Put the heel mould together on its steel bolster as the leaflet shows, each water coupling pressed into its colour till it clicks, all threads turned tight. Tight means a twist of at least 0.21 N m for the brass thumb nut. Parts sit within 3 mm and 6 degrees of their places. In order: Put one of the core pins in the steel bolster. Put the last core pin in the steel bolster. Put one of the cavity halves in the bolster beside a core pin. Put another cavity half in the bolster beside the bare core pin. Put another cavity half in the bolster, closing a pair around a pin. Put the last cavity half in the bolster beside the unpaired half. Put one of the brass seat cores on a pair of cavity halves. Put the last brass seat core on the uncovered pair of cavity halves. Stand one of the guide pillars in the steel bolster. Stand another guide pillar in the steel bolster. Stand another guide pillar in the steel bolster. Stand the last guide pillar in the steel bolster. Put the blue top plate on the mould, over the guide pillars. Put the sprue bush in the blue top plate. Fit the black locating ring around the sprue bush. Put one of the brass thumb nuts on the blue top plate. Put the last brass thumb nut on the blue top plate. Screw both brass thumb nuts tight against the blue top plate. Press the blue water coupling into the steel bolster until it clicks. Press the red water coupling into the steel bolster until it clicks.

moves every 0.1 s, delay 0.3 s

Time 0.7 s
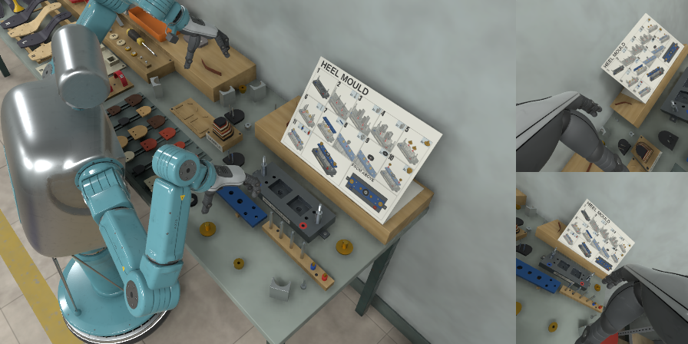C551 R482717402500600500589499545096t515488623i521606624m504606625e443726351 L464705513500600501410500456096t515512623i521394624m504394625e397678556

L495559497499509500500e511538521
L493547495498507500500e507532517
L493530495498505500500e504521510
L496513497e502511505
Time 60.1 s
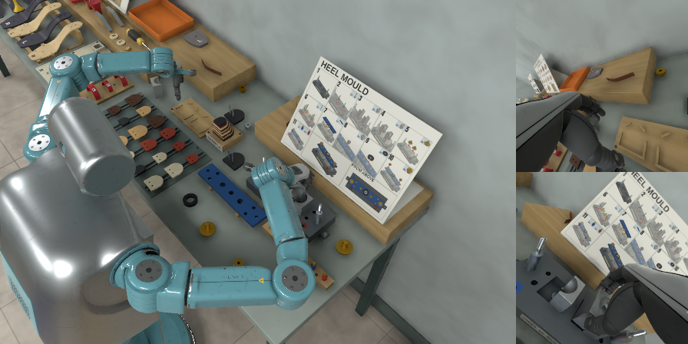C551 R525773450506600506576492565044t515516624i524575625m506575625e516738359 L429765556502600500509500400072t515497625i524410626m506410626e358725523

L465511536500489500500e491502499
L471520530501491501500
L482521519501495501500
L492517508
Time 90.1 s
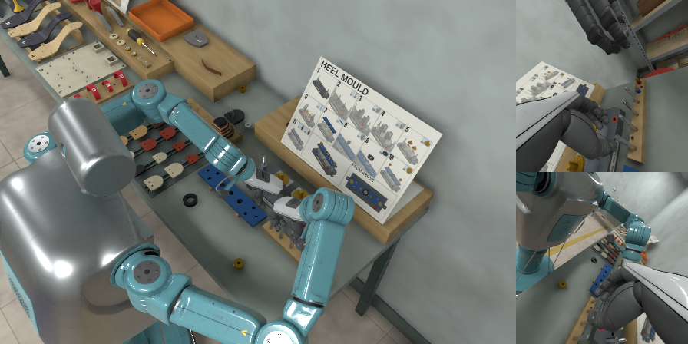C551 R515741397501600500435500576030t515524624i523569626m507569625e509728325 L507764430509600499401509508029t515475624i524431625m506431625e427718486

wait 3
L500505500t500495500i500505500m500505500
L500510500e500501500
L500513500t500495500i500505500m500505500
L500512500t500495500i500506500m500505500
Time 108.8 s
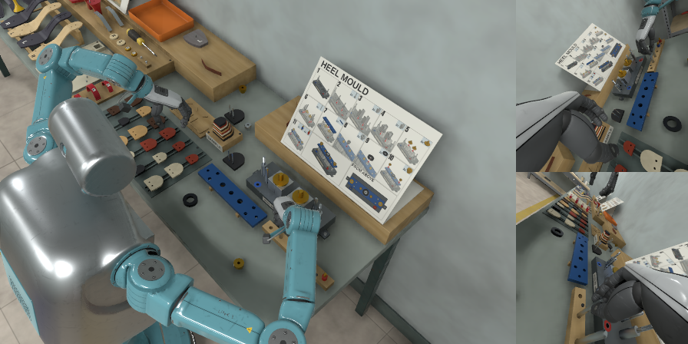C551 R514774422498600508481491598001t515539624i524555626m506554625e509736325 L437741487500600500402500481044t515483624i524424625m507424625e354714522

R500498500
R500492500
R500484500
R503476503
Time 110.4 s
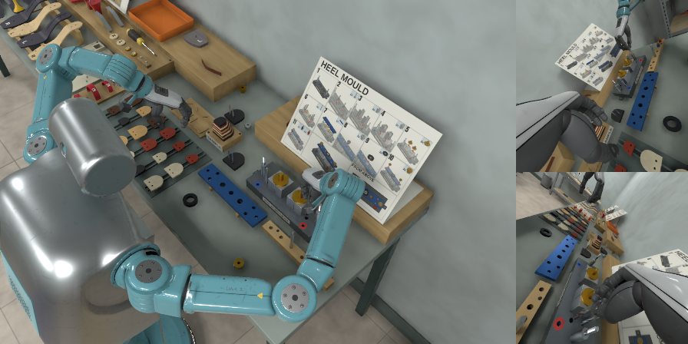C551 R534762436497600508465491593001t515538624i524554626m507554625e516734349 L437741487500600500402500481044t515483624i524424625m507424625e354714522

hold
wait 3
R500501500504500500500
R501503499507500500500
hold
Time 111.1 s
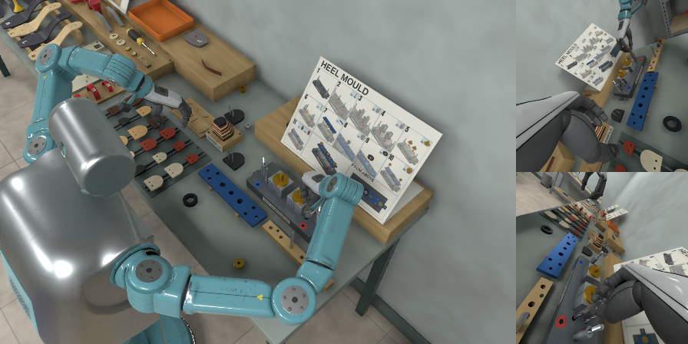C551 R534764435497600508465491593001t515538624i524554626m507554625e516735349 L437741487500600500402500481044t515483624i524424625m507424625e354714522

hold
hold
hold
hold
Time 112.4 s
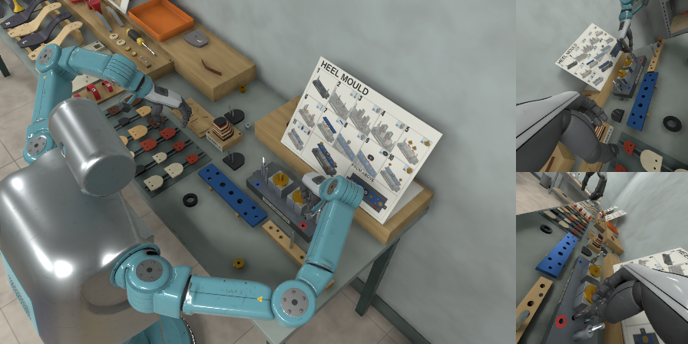C551 R534765435497599510465490593001t515538624i524554626m507554625e516736348 L437741487500600500402500481044t515483624i524424625m507424625e354714522

R500504500
R500503500
hold
R500500500
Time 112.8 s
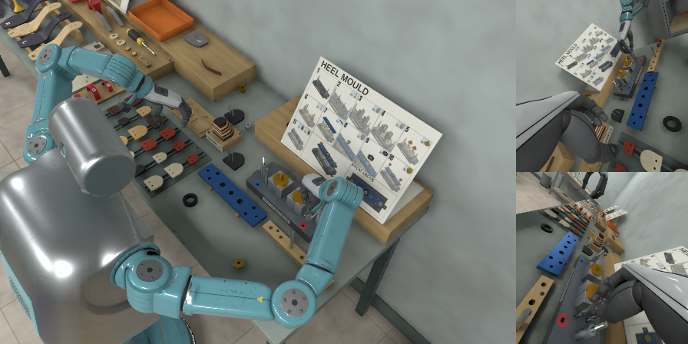C551 R534767435497599510465490593001t515538624i524554626m507554625e515737348 L437741487500600500402500481044t515483624i524424625m507424625e354714522

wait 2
R500503500
R500506500
R500509500
R500510500
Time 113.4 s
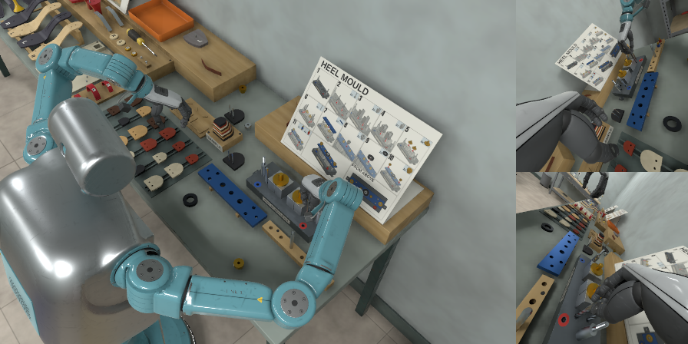C551 R534767435497599510465490593001t515538624i524554626m507554625e515737347 L437741487500600500402500481044t515483624i524424625m507424625e354714522

R500509499
R500507499e500499498
hold
hold
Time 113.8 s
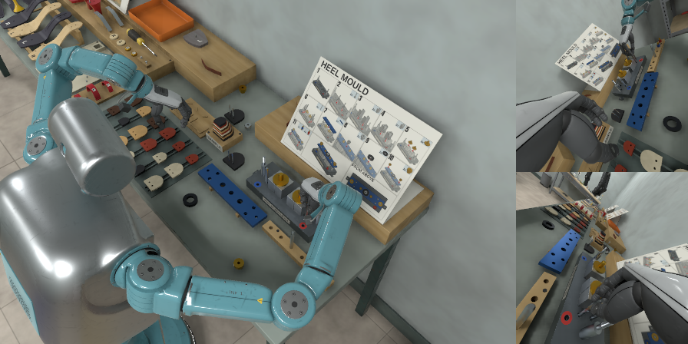C551 R534771435497599510465490593001t515538624i524554626m507554625e515739347 L437741487500600500402500481044t515483624i524424625m507424625e354714522

hold
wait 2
Rt501505499i499498499m500499499
Rt500498500i500504500m500505500
R500499500t500490500i501512500m500512500
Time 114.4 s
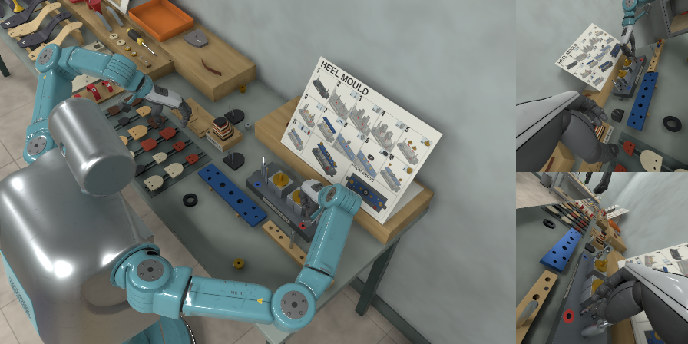C551 R534772435497599510465490593001t515538624i524554626m507554625e515739346 L437741487500600500402500481044t515483624i524424625m507424625e354714522

Rt500487500i501513500m500513500
Ri499511500m500510500
Ri499505500
R500499500t500498500
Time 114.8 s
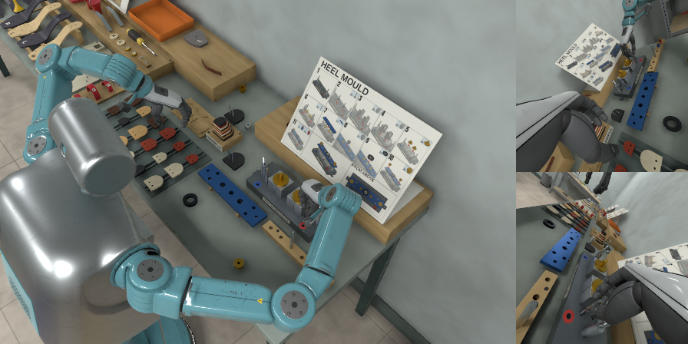C551 R534772435497599510465490593013t515533624i525561626m507561625e515739346 L437741487500600500402500481044t515483624i524424625m507424625e354714522

R500496500
R500491501
R500485500
R498479496
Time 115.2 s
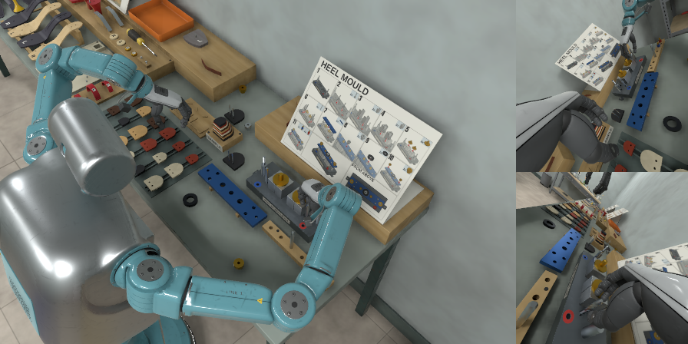C551 R534772435497599510465490593028t515525624i524568626m507568625e515738347 L437741487500600500402500481044t515483624i524424625m507424625e354714522

R494477489500499500500
R487481476500497500500
R480488463499495500500
R477497458499495500500
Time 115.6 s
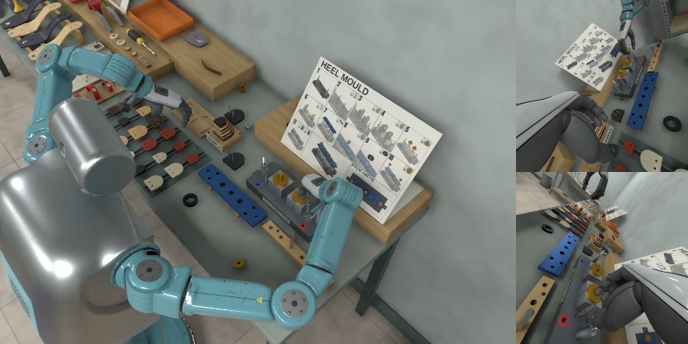C551 R533765434497599510465490593029t515525624i524568626m507568625e515736347 L437741487500600500402500481044t515483624i524424625m507424625e354714522

R478504460499495500500
R484511473
R492514486499498501500
R497510496
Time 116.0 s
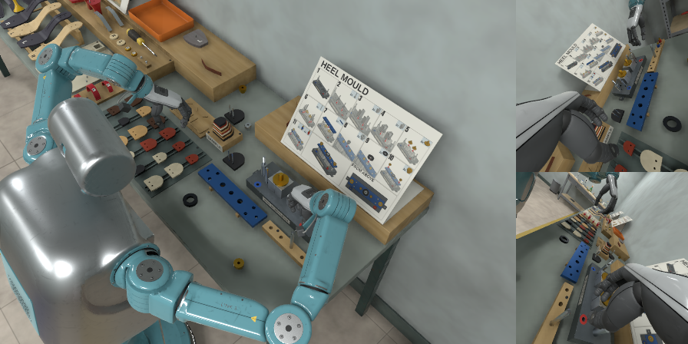C551 R525761419497600509459491591029t515525624i524568626m507568625e513735334 L437741487500600500402500481044t515483624i524424625m507424625e354714522

hold
hold
hold
hold
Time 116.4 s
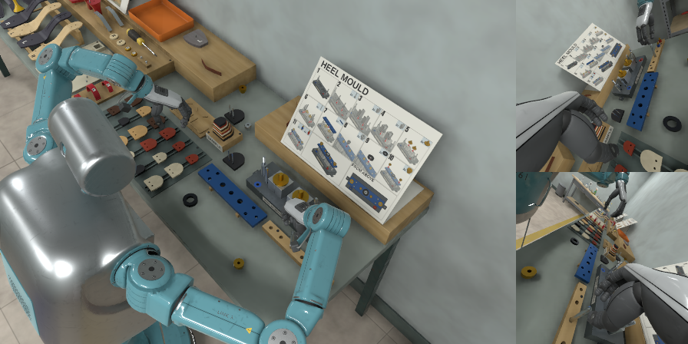C551 R521765414497600508457491590029t515525624i524568626m507568625e509735326 L437741487500600500402500481044t515483624i524424625m507424625e354714522

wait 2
R500505500t500505500i500494500m500495500
R500510500e499498497
R500513499t500505500i500494500m500495500e499499498
R500512500t500504500i500494500m500495500
R500512500t500504500i500494500m500495500
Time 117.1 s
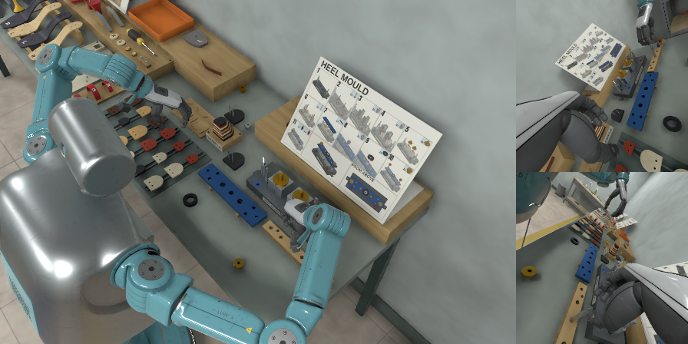C551 R521766414496600508457491590024t515527624i524566626m507566625e510736326 L437741487500600500402500481044t515483624i524424625m507424625e354714522

R500511500t500504500i500494500m500495500
R500508500t500504500i500493499m500495500
R500505500t500504500i500493500m500495500
R500503500t500504500m500495500
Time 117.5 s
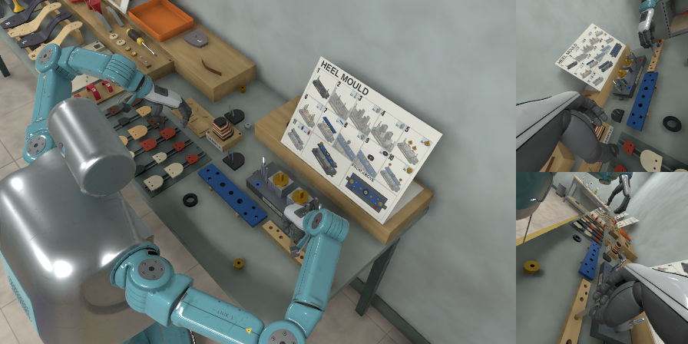C551 R521771414496600508457491590012t515532624i524558626m507560625e509736325 L437741487500600500402500481044t515483624i524424625m507424625e354714522

Rt500504500m500495500
Rt500502499i499497498m500499499
Rt500506498i499496498m499498498
Rt500507497
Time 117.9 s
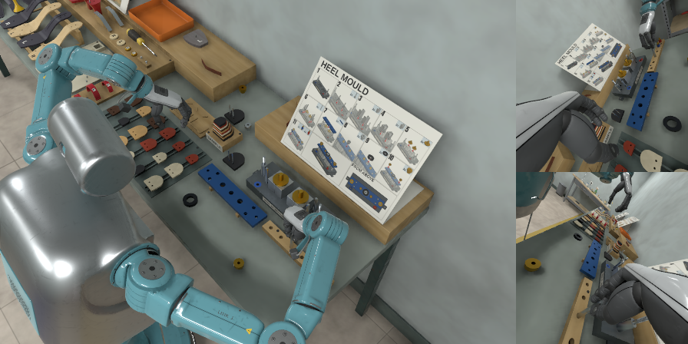C551 R521773414496600508457491590003t515536625i524552626m507555626e509737325 L437741487500600500402500481044t515483624i524424625m507424625e354714522

Ri499496499m500497499
Rt501504499i499497499
Rm500497499
R500499500
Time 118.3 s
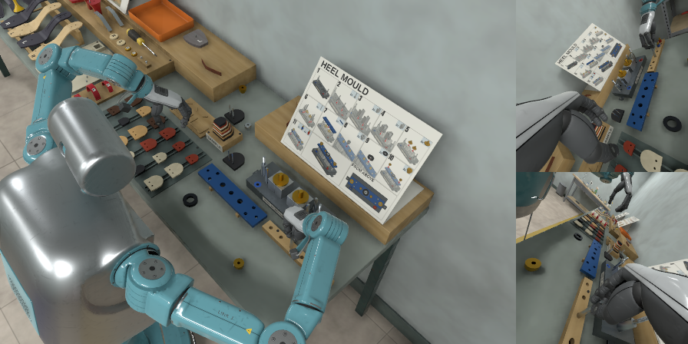C551 R521774414496600508457491590000t515537624i524551625m506555625e509737325 L437741487500600500402500481044t515483624i524424625m507424625e354714522

R500492500t500504499
R500485501
R499478504500501500500
R498473510500503500500
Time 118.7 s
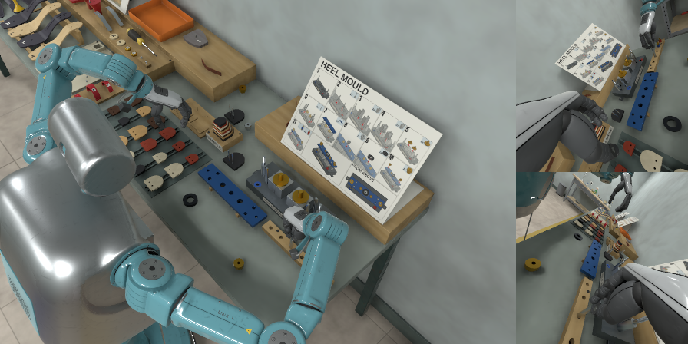C551 R521773414496600508457491590000t515537624i524550625m506554625e509737325 L437741487500600500402500481044t515483624i524424625m507424625e354714522

R496470523500507500500
R494471535500510500500
R492473543500512500500
R491474545500513500500i499497499e510487535
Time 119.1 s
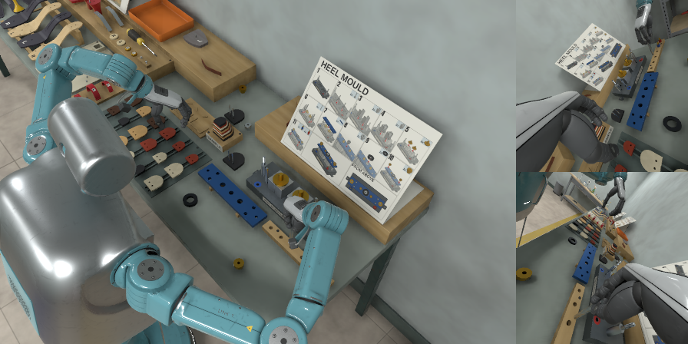C551 R521763417497600508460491591000t515538624i524550625m506554625e510735327 L437741487500600500402500481044t515483624i524424625m507424625e354714522

R491475545500514500500t501505499
R491475545500514500500m500497498
R491477546501514500500i499497499
R491480546501514500500
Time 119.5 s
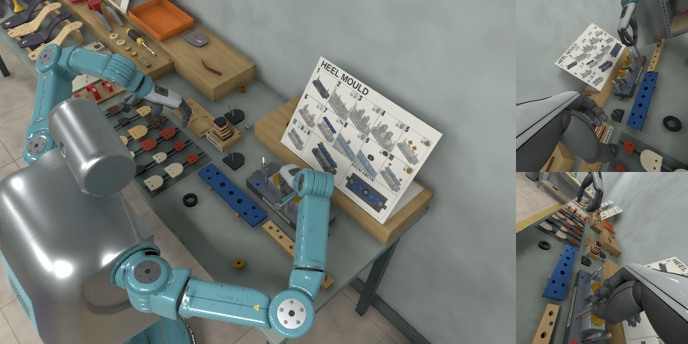C551 R518752435498600508477492597000t515538624i524550625m506554625e515731340 L437741487500600500402500481044t515483624i524424625m507424625e354714522

R491486548501514500500m500496499
R491494548500514500500
R491511544500513499500e494494536
R493528537501511499500e495503527
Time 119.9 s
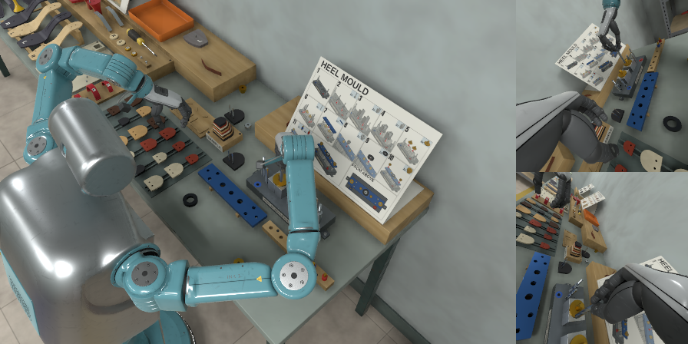C551 R514743454499600509497491600000t515538624i524550625m506555625e516725358 L437741487500600500402500481044t515483624i524424625m507424625e354714522

R496541524501507500500
R498546513501504500500
R499540505
R499528501
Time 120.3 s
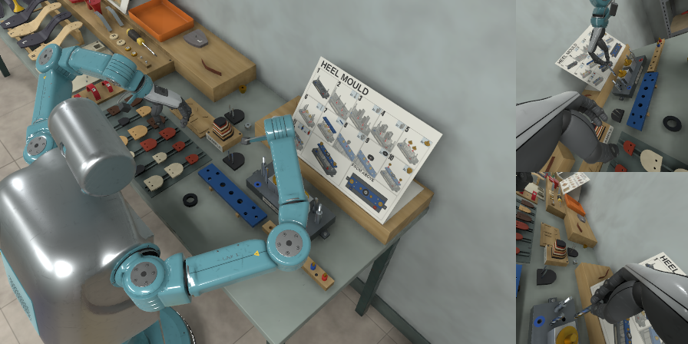C551 R511749472501600508514492599000t515538624i524550625m506554626e514722374 L437741487500600500402500481044t515483624i524424625m507424625e354714522

R500514500500500500500
R500505500
hold
hold
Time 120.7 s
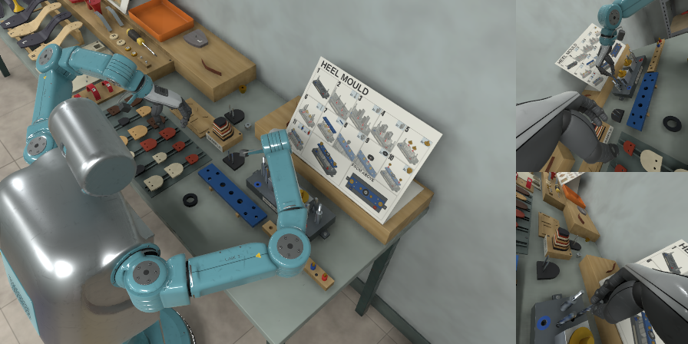C551 R511764474501600509516491598000t515538624i524550625m506554626e514730375 L437741487500600500402500481044t515483624i524424625m507424625e354714522

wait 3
R499502500499500499500
R499504500499500497500
R499504500499500498500
R499504500
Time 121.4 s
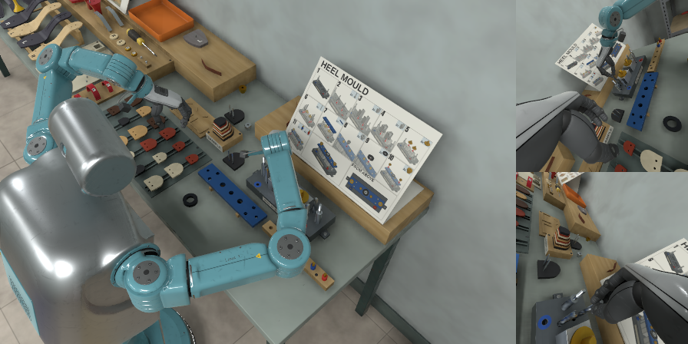C551 R511764474501600509516491598000t515538624i524549625m506554626e514731375 L437741487500600500402500481044t515483624i524424625m507424625e354714522

R500505500
R500505500
hold
hold
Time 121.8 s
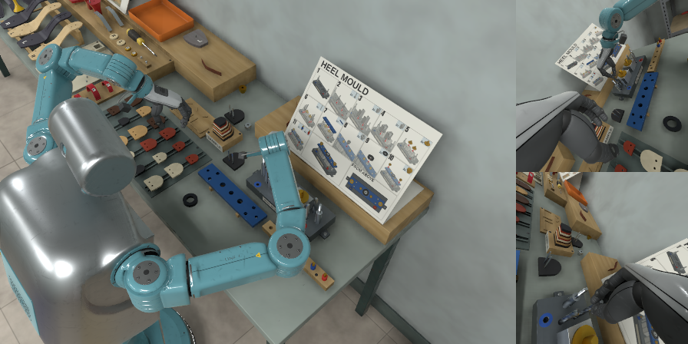C551 R510766474503600507516492598000t515538624i524549625m506554626e514731375 L437741487500600500402500481044t515483624i524424625m507424625e354714522

hold
R500503500
R500507500
R500509500
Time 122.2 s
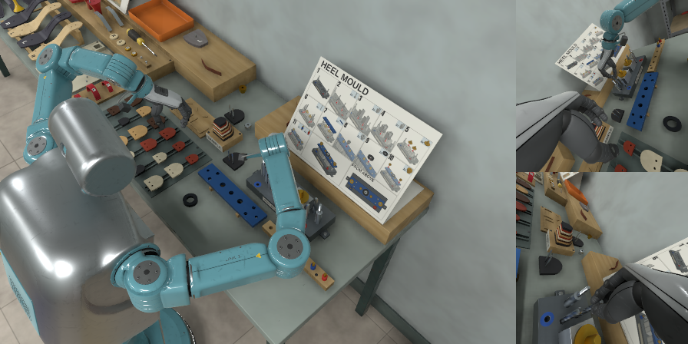C551 R510767474503600507516492598000t515538624i524549625m506554626e514732375 L437741487500600500402500481044t515483624i524424625m507424625e354714522

R500510500
R500509500
R500507500
R500503500
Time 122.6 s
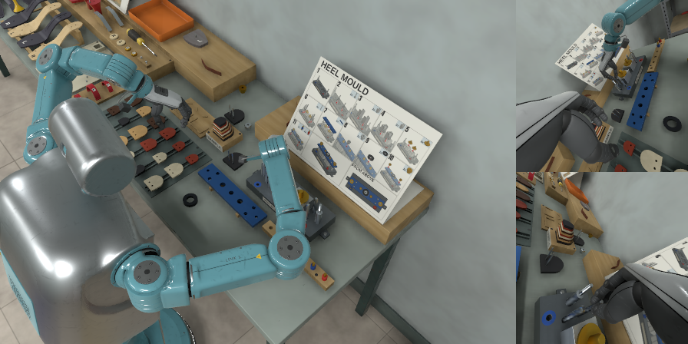C551 R510770474503600507516492598000t515538624i524549625m506554626e514733375 L437741487500600500402500481044t515483624i524424625m507424625e354714522

R500501500
hold
hold
hold
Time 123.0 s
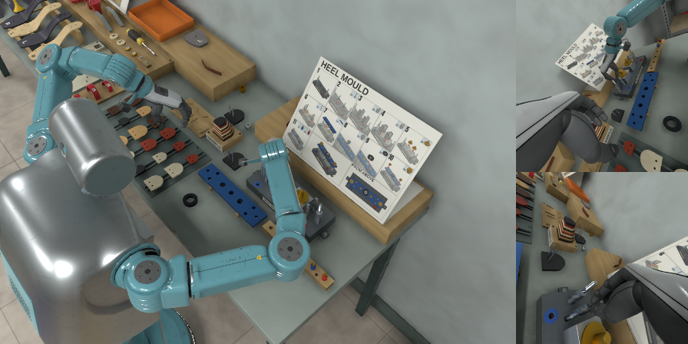C551 R510772474503600507516492598000t515538624i524549625m506554626e514735375 L437741487500600500402500481044t515483624i524424625m507424625e354714522

Ri499498499m500497498
R500499500t500499500i501505501m500503499
Rt500493500i501512501m500509499
Rt500490500i499510500m500510500
Ri500514500m500508500
Ri499508499
R500499500i500505500m500501500
R500496500
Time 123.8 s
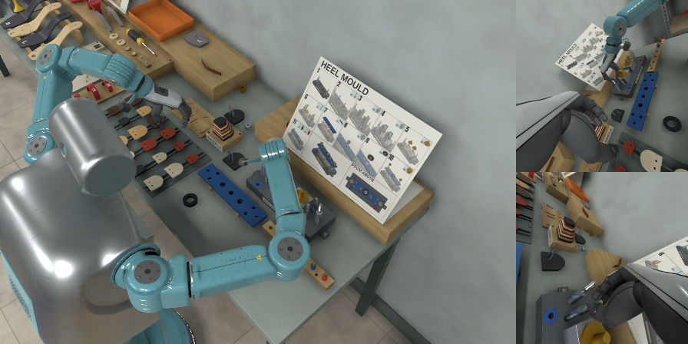C551 R510772474503600507516492598015t515531624i524559625m506563625e514735375 L437741487500600500402500481044t515483624i524424625m507424625e354714522

R500490500e500491500
R499483500
R497476499500502500500
R492472497499505500500
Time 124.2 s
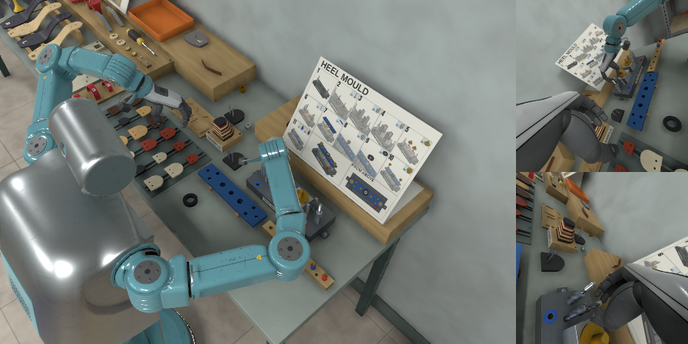C551 R510771474503600507516492598023t515528624i524566625m506565625e514734375 L437741487500600500402500481044t515483624i524424625m507424625e354714522

R483479493499510500500
R474490490498516501500
R471502488498519501500
R470510488498519501500
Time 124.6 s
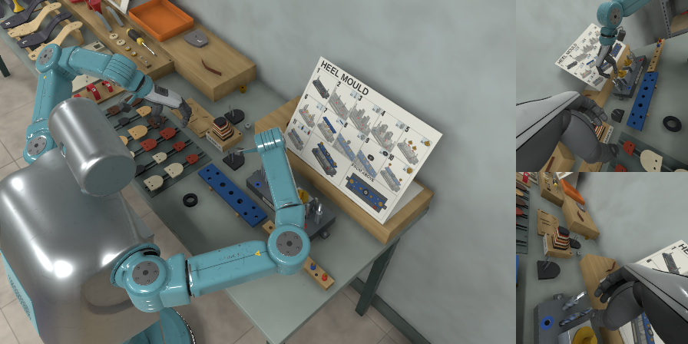C551 R508761473503600507521493597023t515528624i524566625m506565625e514729375 L437741487500600500402500481044t515483624i524424625m507424625e354714522

R470515488498518501500
R469518488498518502500e495500516
R469521488499519502500
R470523488499519502500
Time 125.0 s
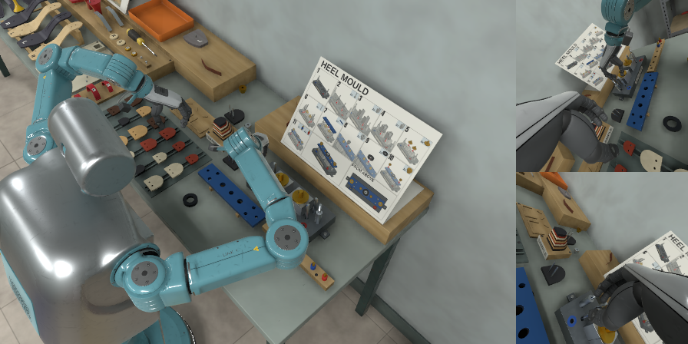C551 R496762468503600503546495589023t515528624i524566625m506565625e513726378 L437741487500600500402500481044t515483624i524424625m507424625e354714522

R473529489498517502500
R477534491498514501500
R485528495499509501500
R494519498
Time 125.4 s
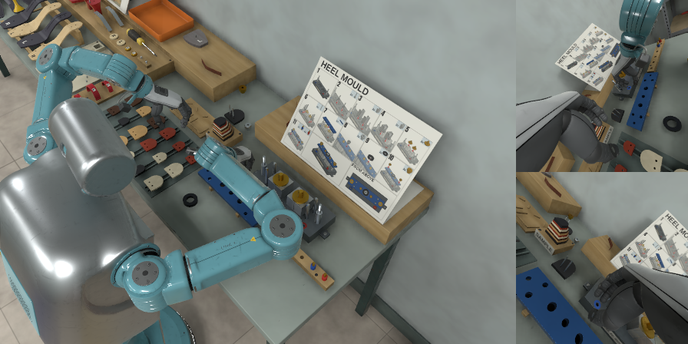C551 R483772463501600501568498573023t515528624i524566625m506565625e511728385 L437741487500600500402500481044t515483624i524424625m507424625e354714522

R499510499
R500503500500500500500
hold
hold
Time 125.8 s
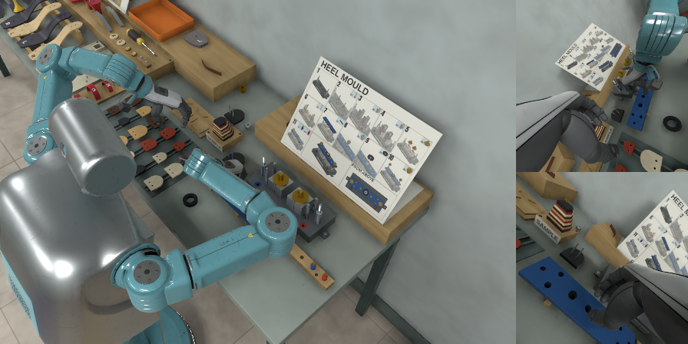C551 R477782461500600500576500565023t515528624i524566625m506565625e508734391 L437741487500600500402500481044t515483624i524424625m507424625e354714522

R500500500
Rt500497500i500503500m500503500
Rt500492500i500508500m500509500
Rt500486500i500513500m500514500
Rt500483500i500517500m500517500
Rt500482500i500518500m500518500
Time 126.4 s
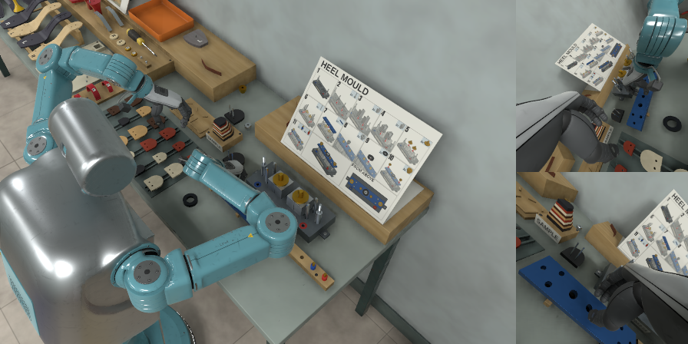C551 R477782461500600500576500565025t515527624i524567625m506567625e508735391 L437741487500600500402500481044t515483624i524424625m507424625e354714522

Rt500484500i500516500m500516500
Rt500489500
hold
hold
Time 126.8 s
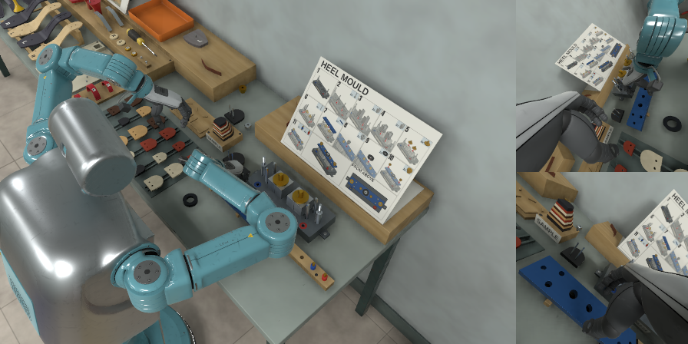C551 R477783461500600500576500565065t515508624i524587626m507587625e508735391 L437741487500600500402500481044t515483624i524424625m507424625e354714522

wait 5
R499504500t500506500i500495500m500494500
R499509500t500512500i500490500m500489500e499501500
R499512500t500512500i500489500m500488500
R500512500t500512500i500489500m500488500
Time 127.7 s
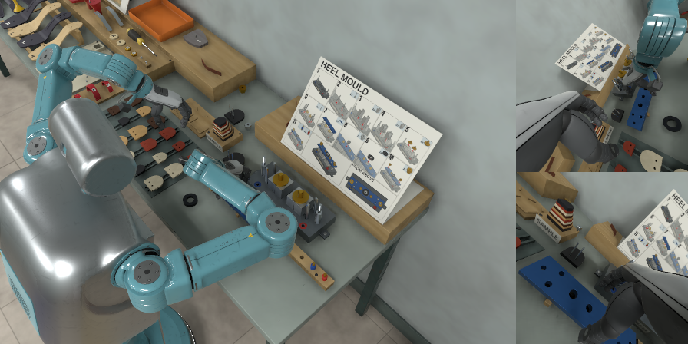C551 R477782461500600500576500565080t515499624i524594626m507594625e508735391 L437741487500600500402500481044t515483624i524424625m507424625e354714522

R500512500t500504500i500499500m500498500
R500510500t501517498i499492499m500492498
R499509500t500503500i500497500m500497500
R500508500t500505500i500495500m500494500
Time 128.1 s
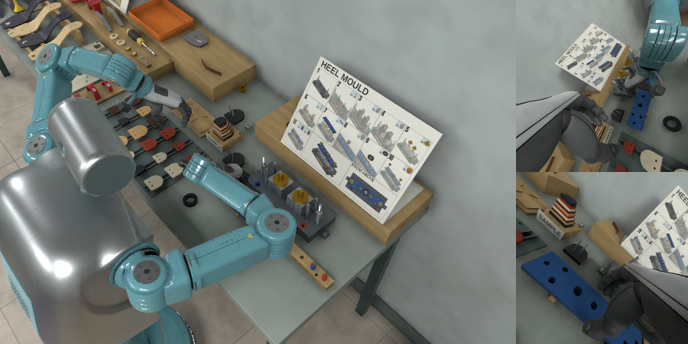C551 R477787461500600500576500565056t515511624i524583626m507582625e508736391 L437741487500600500402500481044t515483624i524424625m507424625e354714522

Rt501507500m500494500
Rt501509500
Rt501511499i499495500
Rt501512499m499493499
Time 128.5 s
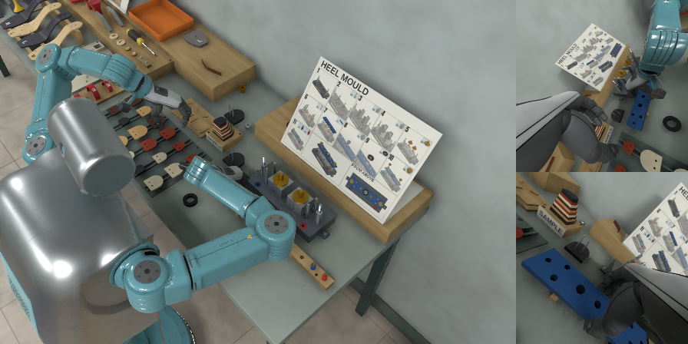C551 R477790461500600500576500565055t515512624i524581626m507581625e508738391 L437741487500600500402500481044t515483624i524424625m507424625e354714522

hold
Rt501514498i500493499m500492498
hold
Rt502516498i500492499m500491498
hold
Rt502518498i499492499m499490498
R500500499t502519497i499491499 L502500502
R500491499t502520497m499489498 L511500510
R501480499t502521497i499490499 L521501519
R507464500t501522497 L530502527
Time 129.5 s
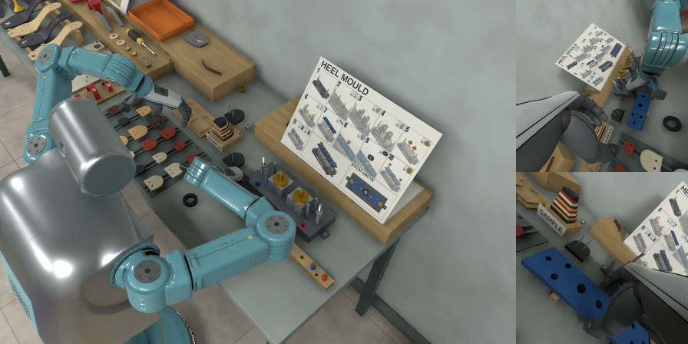C551 R477790461500600500576500565053t515513624i524580625m507580625e508738391 L437741487500600500402500481044t515483624i524424625m507424625e354714522

R515455499t501523496i499489499m500488497e506473491 L536503533
R526452497t501524496e509472483 L539503536
R535458496t501525496i499488499m500487497e510477477 L539502537e526500500
R542467495t501526495i499487498e510484473 L539502536e528499498
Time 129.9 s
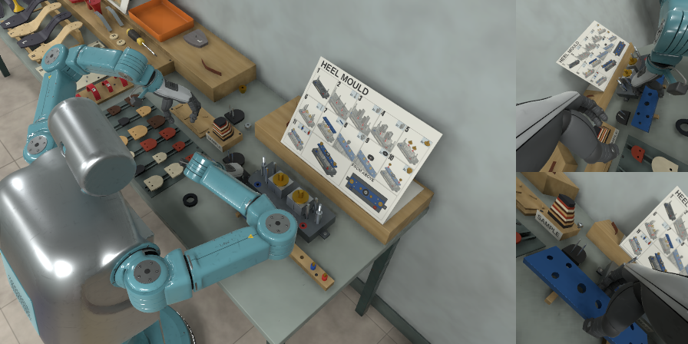C551 R478783461500600500576500565053t516513624i524580625m506580625e509735390 L445742495500600499402500481044t515483624i524424625m507424625e359715522

R547473494t501527494m500486496e509489472 L539503536501500499500e530500496
R550477494t501528494i499486498e507492473 L539508536
R550481494t501529494m500485496e506494475 L539513535
R550486494e505498478 L536520533
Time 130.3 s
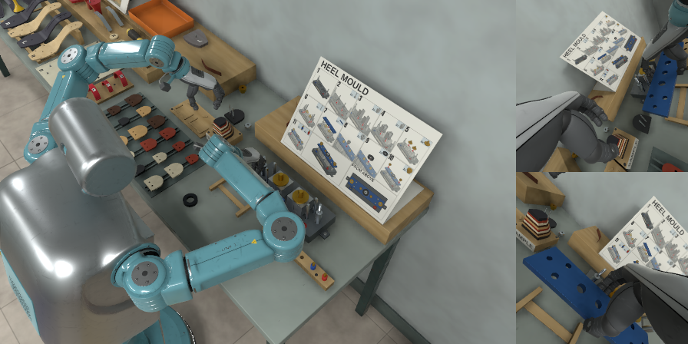C551 R492766459500600500576500565053t516513624i524580626m506580625e512725381 L461743510499600499402499481044t515483624i524424625m507424625e370716522

R547492494t501527494i499487498m499486496e504501482 L533528530
R532504496t502526495i499488498m499487497e502503489 L528536526
R514513498t502524496i499489499m499488497 L522543521
R503511499t502523496 L516548516
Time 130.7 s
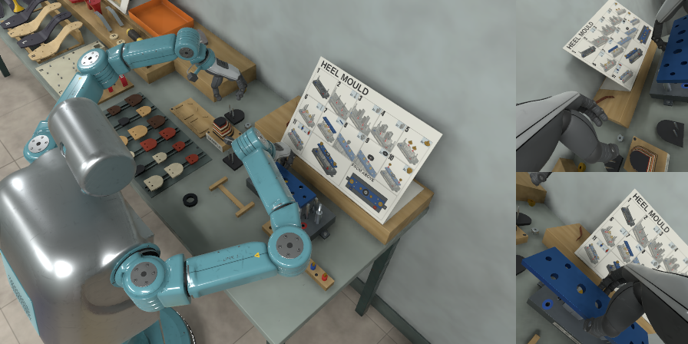C551 R513758456500600500576500565052t515513624i524580625m507580625e515723371 L478748524499600499402499482044t515483624i524424625m507424625e384718519

R500504500t501522496i499490499 L512549511
Rm500489498 L507541506
Rt501521497 L503530502
Rt501523496m500488497 L500519501
